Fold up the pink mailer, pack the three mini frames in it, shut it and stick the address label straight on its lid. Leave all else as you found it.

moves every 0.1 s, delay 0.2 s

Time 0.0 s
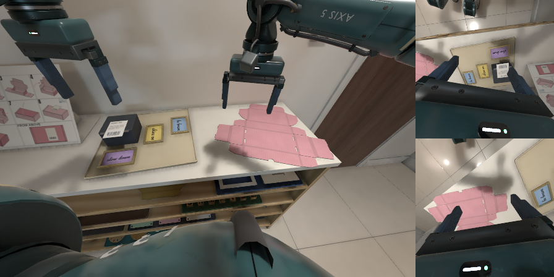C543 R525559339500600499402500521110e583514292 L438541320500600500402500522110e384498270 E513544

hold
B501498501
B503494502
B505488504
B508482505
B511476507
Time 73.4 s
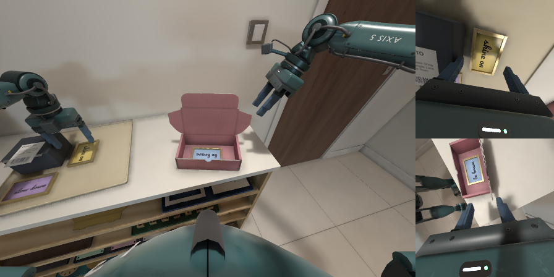C543 R537566351454589498504504600050e606518292 L379597344500600499595500532091e372539270 E500543

L500519501
L500511500501500500476
L500505500
L499502499500500500500
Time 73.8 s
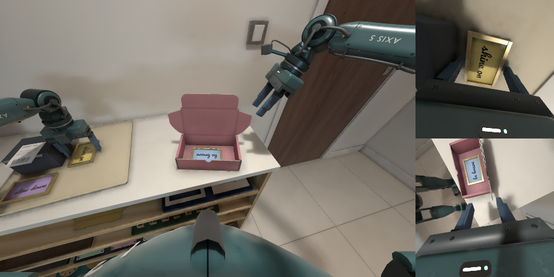C543 R537566351454589498504504600050e606519291 L379608344500600500595500532091e373542271 E500543

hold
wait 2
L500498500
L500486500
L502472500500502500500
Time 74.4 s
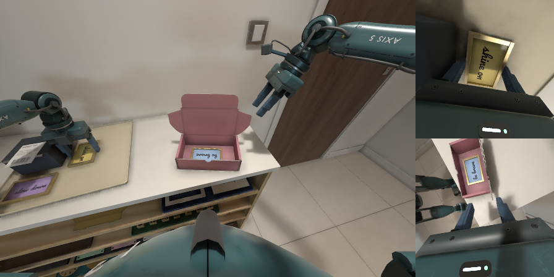C543 R537566351454589498504504600050e606519292 L379609344500600500595500532079e373543271 E500543

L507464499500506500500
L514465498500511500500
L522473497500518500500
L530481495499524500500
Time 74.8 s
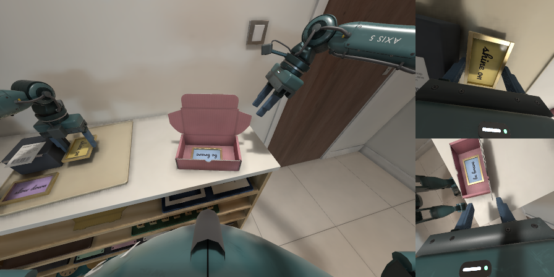C543 R537566351454589498504504600050e606519292 L380600344500600500596500528079e372540270 E500543

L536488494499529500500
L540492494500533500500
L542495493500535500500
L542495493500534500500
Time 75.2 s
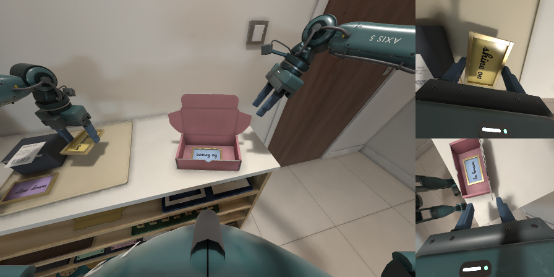C543 R537566351454589498504504600050e606519292 L392591342500600500600500496080e372538270 E500543

L542496493500534500500e506494510
L542496493500534500500
L542495493499534500500
L542495493499534500500
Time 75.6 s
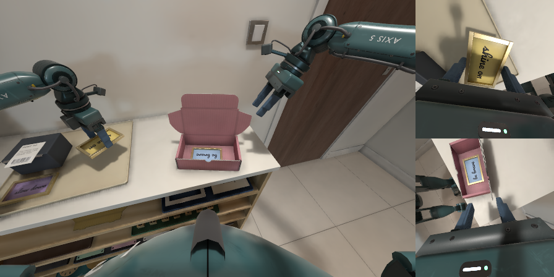C543 R537566351454589498504504600050e606519292 L409589339499600501585501448079e374537273 E500543

L542495493500534500500
L542495493500534499500
L543495493500533499500
L544496494500530500500
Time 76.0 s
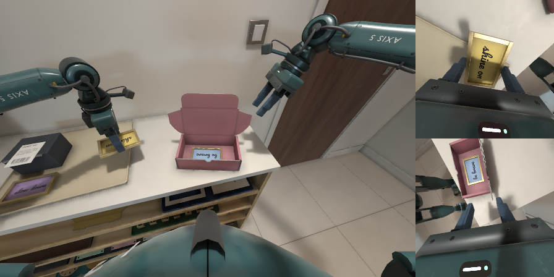C543 R537566351454589498504504600050e606519291 L427586336499600502550502413079e378535280 E500543

L547497496500525500500e524491525
L550498499500519500500e529492528
L555498503500512500500e535495531
L559499506500506499500e541497532
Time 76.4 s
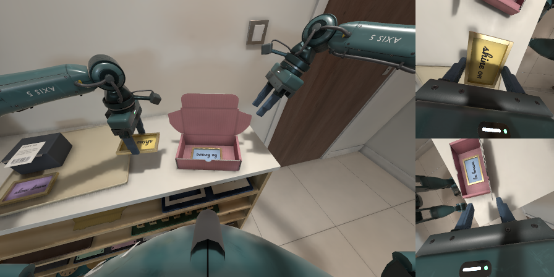C543 R537566351455589498504504600050e606519292 L446585334500600502508502400079e386533289 E500543

L560501508e547497531
L560504509e550499528
L558507509e551500524
L554509510
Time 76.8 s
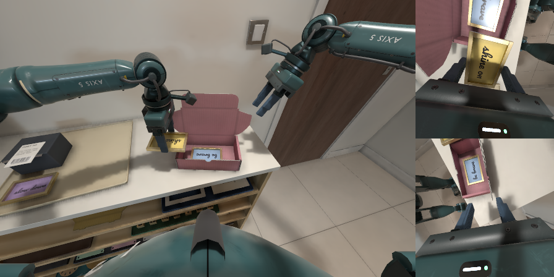C543 R537566351454589498504504600050e606519291 L469584336500600502496502400079e403531302 E500543

L546510510
L536510509
L520506505
hold
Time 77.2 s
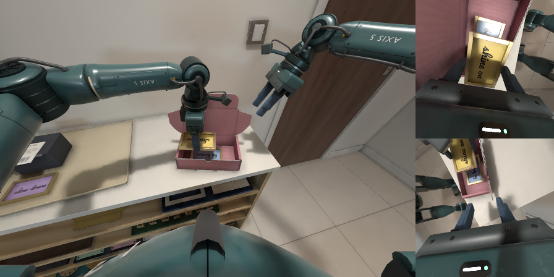C543 R537566351454589498504504600050e606519292 L490587340500600502496501400079e423532311 E500543

hold
hold
L500500501
hold
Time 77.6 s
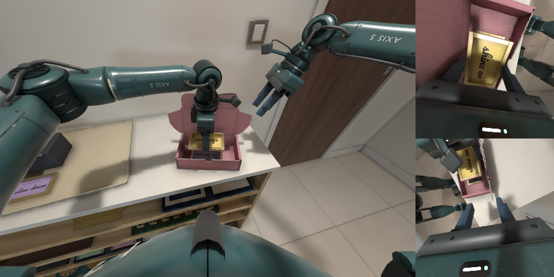C543 R537566351454589498504504600050e606519292 L497589342500600502497502400079e428533312 E500543

L500507500
L500521500
L500532500
L500535500
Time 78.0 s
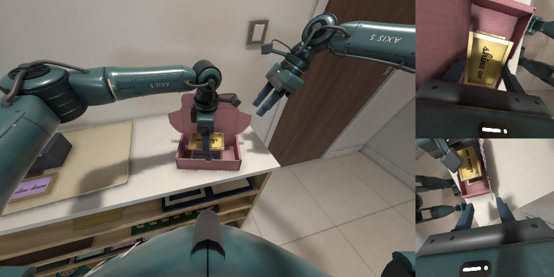C543 R537566351454589498504504600050e606519292 L497590342500600502497502400079e428533312 E500543

L500530499
L500522499
L500512500500500500510
L500505500500500500506
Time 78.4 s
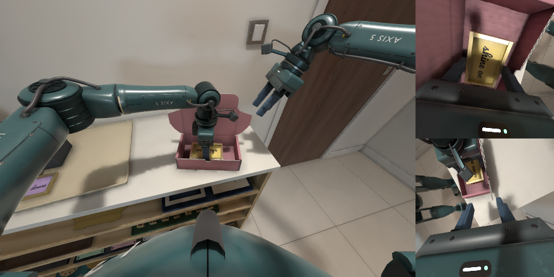C543 R537566351454589498504504600050e606519291 L497603342500600502497502400079e429540313 E500543

hold
hold
hold
hold
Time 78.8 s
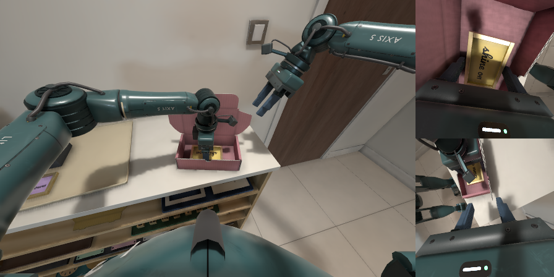C543 R537566351454589498504504600050e606519291 L497607342500600502497502400085e429542313 E500543

L500492500
L500478500
L497466500
L491460498
L481461496
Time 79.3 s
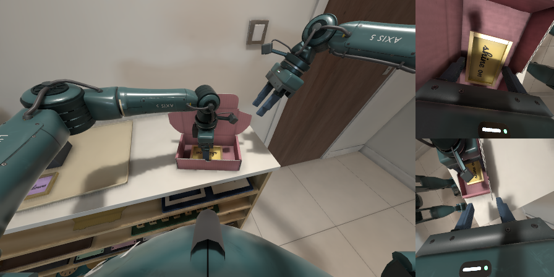C543 R537566351454589498504504600050e606519291 L497602342500600502497502400085e429540313 E500543

L470468493
L458477491500500500504
L448486489
L443492489499500500507
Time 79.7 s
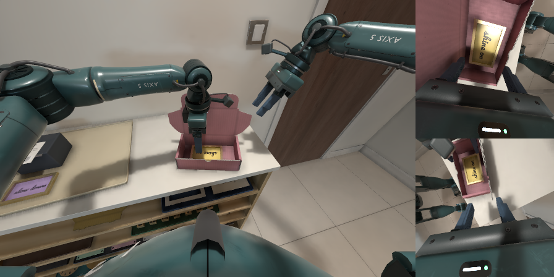C543 R537566351454589498504504600050e606519292 L489587340500600502497502400085e421532310 E500543

L440497489e450499472
L440499489499499501500
L440500489500498501500
L441500488500496501500
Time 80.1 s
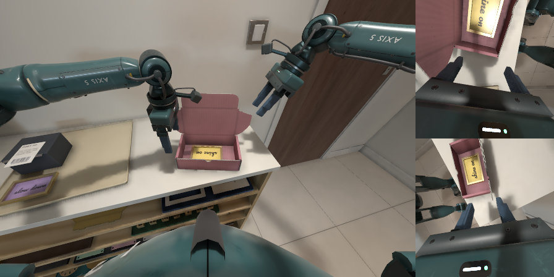C543 R537566351454589498504504600050e606519291 L467583335501600502497502400094e400531301 E500543

L440500486499494501500
L440500484499492501500
L441500484499491500500
L441500483499491500500
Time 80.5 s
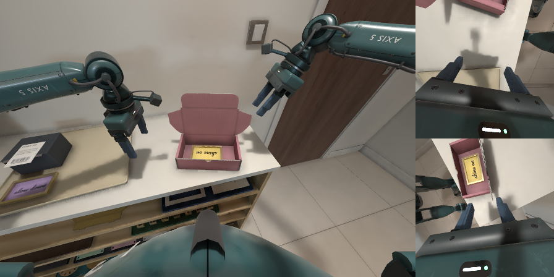C543 R537566351454589498504504600050e606519291 L442583330500600502502502400094e382533285 E500543

L442501483499491501500
L441501483499491501500
L441500483499491501500
L441500482499491501500
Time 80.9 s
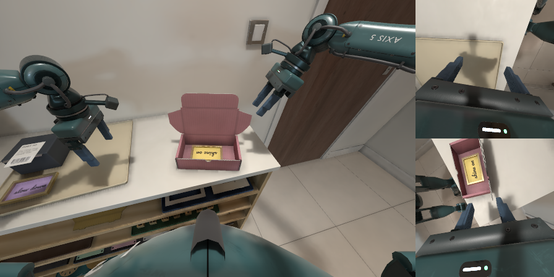C543 R537566351454589498504504600050e606519292 L417583322500600501515501401094e370537265 E500543

L441502482499492501500
L443504484500494500500
L445506485500496500500
L451507486499497501500
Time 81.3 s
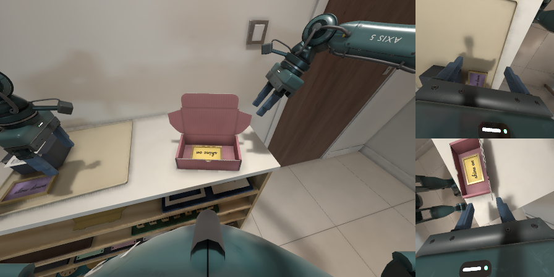C543 R537566351454589498504504600050e606519292 L393583315500600500527500404094e365541247 E500543

L459507489
L472505493
L487503497
L497501499
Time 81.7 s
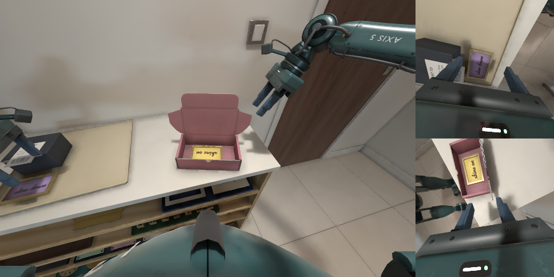C543 R537566351454589498504504600050e606519292 L373586309500600500531500405094e364543236 E500543

L500500500
hold
L504505502500500500497
L510514504
L511523504500501500496
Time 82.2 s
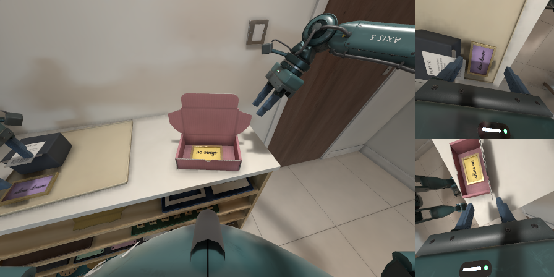C543 R537566351454589498504504600050e606519292 L369587308500600500531500405094e364543235 E500543

L506530502
L501532501
L499530502
L499523503
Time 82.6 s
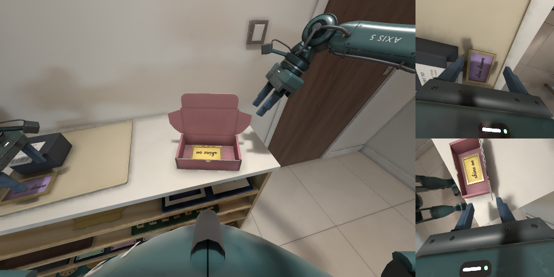C543 R537566351454589498504504600050e606519291 L372595310500600500531500405089e364543236 E500543

L499517502
L499513501
L500511500
L500508500500500500477
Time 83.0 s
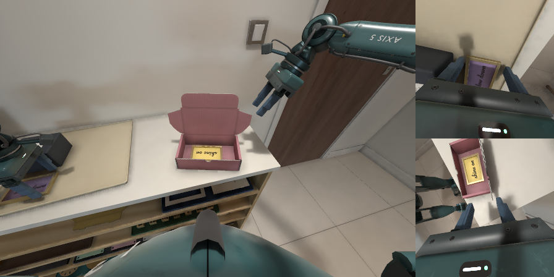C543 R537566351454589498504504600050e606519291 L372606311500600500531500405089e364543237 E500543

L500503501
hold
hold
hold
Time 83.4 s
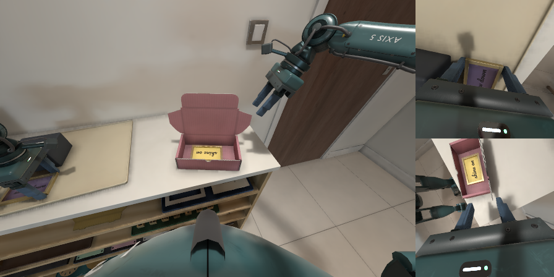C543 R537566351454589498504504600050e606519292 L372609311500600500531500405080e364543238 E500543

L500500500
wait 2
L503493499
L510481496
L518469495
L524462496
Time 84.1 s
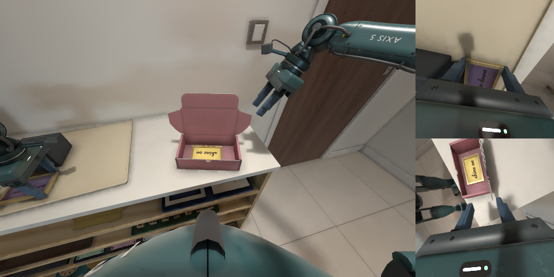C543 R537566351454589498504504600050e607519291 L373607311500600500531500405079e365543238 E500543

L531462500500501500500
L539466505500503500500
L546475511500505500500
Re500500500 L552485515500507499500e504492535
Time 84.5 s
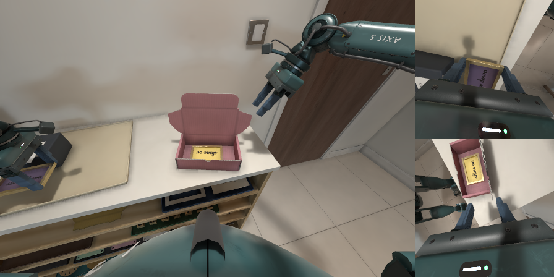C543 R537566351454589498504504600050e606519292 L384592310499600500530500405079e364543237 E500543

L556492518500508499500e506489540
L557494519501508500500e510486544
L558497519501508499500e514490547
L558496520501509499500e518489548
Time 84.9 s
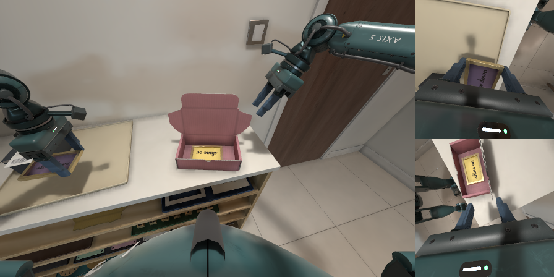C543 R537566351454589498504504600050e606519292 L406586316499600500520500402079e366540251 E500543

L559497519500509499500
L558497519501509499500
L558496519501508499500
L559497518501507499500
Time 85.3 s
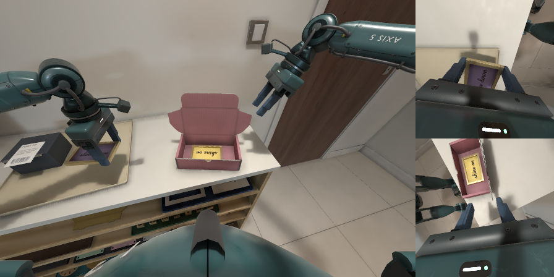C543 R537566351454589498504504600050e606519292 L430584324499600501508501400079e373535272 E500543

L559498516501506499500
L559500513500504500500e541492538
L559501511500502500500
L560501509
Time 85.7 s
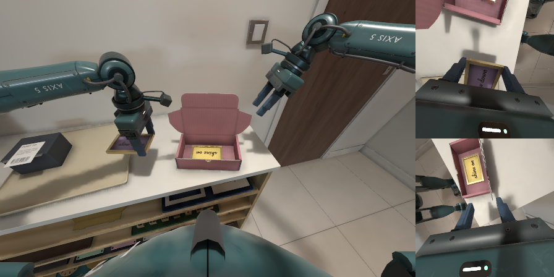C543 R537566351455589498504504600050e606519291 L454583332500600502498502400079e388532291 E500543

L560503509501501499500
L560505509
L557507510
L555508510
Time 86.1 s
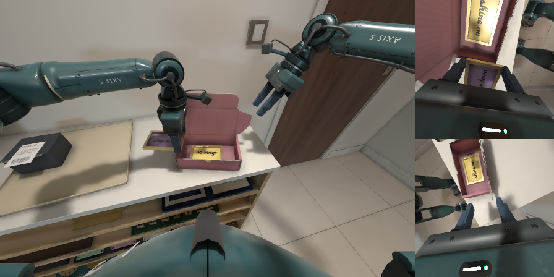C543 R537566351455589498504504600050e606519292 L479584336500600501496501400079e408530305 E500543

L549510510
L540510509
L527508507
L512504504
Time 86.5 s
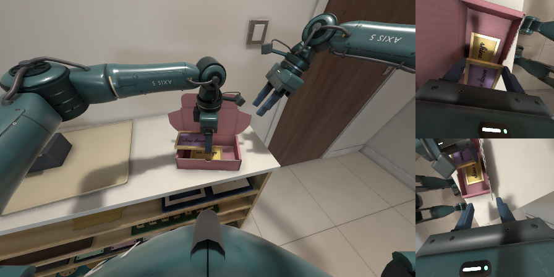C543 R537566351454589498504504600050e606519292 L501587340500600502496502400079e430532312 E500543

hold
hold
hold
hold
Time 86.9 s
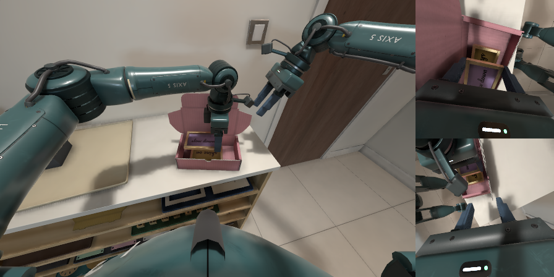C543 R537566351454589498504504600050e606519292 L506589342500600502496502400079e437533313 E500543

L499512500
L499525500
L500531500
L501528500
L501522500
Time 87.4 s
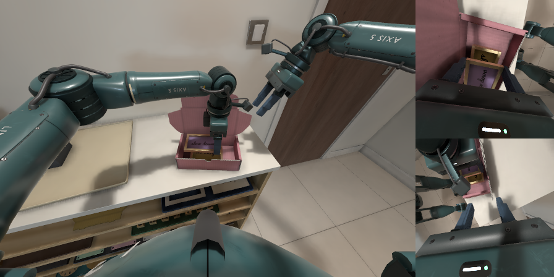C543 R537566351454589498504504600050e606519292 L506594342500600502496502400079e437536314 E500543

L500514500500500500510
L500507500500500500506
hold
hold
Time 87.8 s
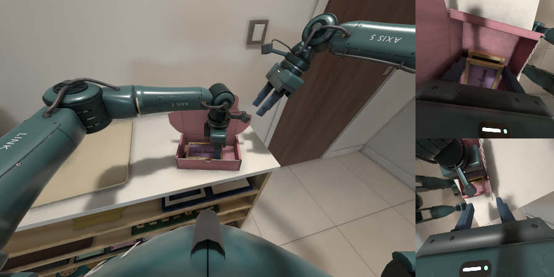C543 R537566351454589498504504600050e606519292 L506603342500600502496502400084e437541314 E500543

hold
hold
L499497500
L499485500e497489499
L498472500e497483499
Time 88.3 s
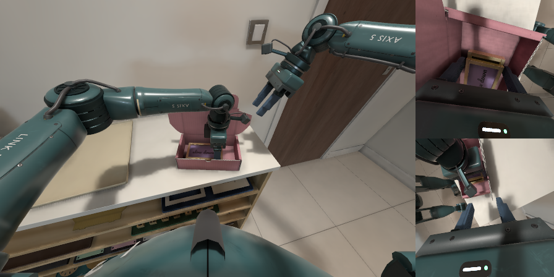C543 R537566351454589498504504600050e606519292 L506604342500600502496502400085e437541314 E500543

L491465499e491480498
L482465497
L469470496
L458476494499499499494
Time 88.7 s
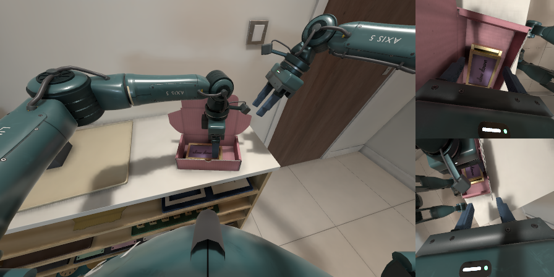C543 R537566351454589498504504600050e606519292 L503593342500600502496502400085e435535313 E500543

L451483493498497496500
L448486493498494493482
L450486495496489487500
L455484497494484482489
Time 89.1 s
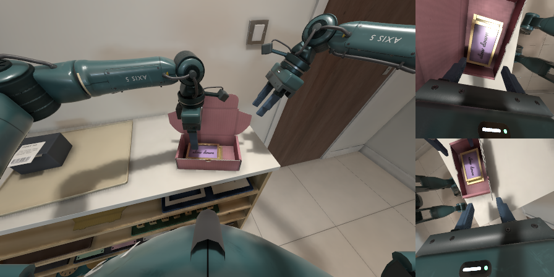C543 R537566351454589498504504600050e606519292 L486583339504600501499501400075e419530309 E500543

L463484500491479478500
L470484501488476477500
L478485503484474480500e470510475
L485487503481473483496e481506482
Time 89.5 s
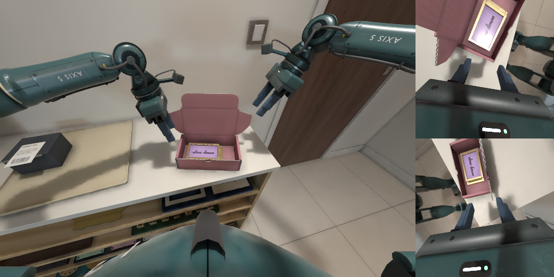C543 R537566351454589498504504600050e607519292 L469576337532595496523489403060e394535297 E500543

L491489504478473485500
L494491504476473487500
L496490505475473488500
L496490505474472488496
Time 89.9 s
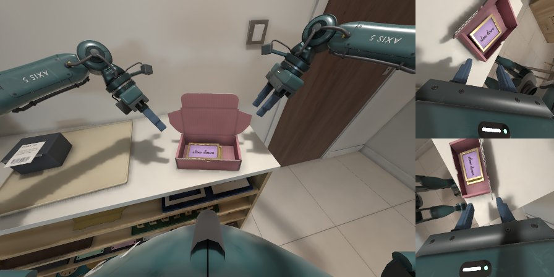C543 R537566351454589498504504600050e606519292 L463571338554583490548459422056e385538289 E500543

L496490506474473488500
L496490507474473488500
L497490508474474489500
L498491509473476490500
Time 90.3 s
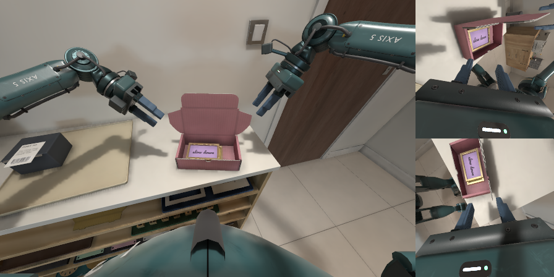C543 R537566351454589498504504600050e606519292 L461566341575565487560425472052e382541285 E500543

L500492510471479490500e498501499
L503493511469482490500
L505493512466486491500
L507495513464489491500
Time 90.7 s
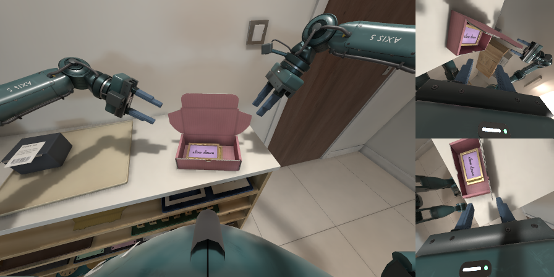C543 R537566351454589498504504600050e606519292 L460563345588548492548416525052e380543283 E500543

L508495514464490491500
L509494514464490491500
L508493514464490491500
L508494515463490491500
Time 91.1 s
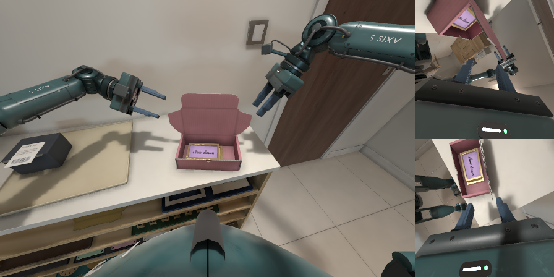C543 R537566351454589498504504600050e606519291 L463560351595529487530436571052e384545288 E500543

L507494516465490491500
L507495515467490491500e505504505
L505495513471492493500
L504496511477494494500
